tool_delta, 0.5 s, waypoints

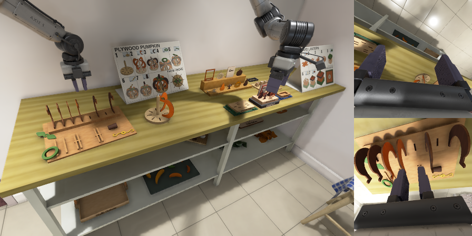R -373 376 699, 0 100 0, 86 0 52, 21. L 386 275 622, 0 100 -6, -65 -4 -76, 94. Base. Camera 555, 4 59 81, 100 -7 0

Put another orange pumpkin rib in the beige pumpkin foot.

R506470534500500496500 L500500500
